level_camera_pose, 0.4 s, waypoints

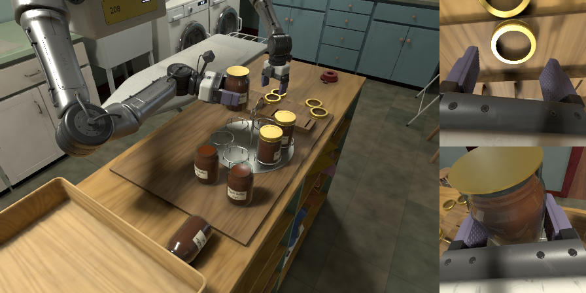R 50 427 789, 98 15 -15, -16 0 -99, 71. L 223 583 1126, -2 100 -1, 65 0 -76, 82. Base. Camera 658, 0 62 78, 100 0 0
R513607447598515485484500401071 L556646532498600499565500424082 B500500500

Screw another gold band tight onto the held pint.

R513606447598515485484500401059 L556658531500600500566500424082
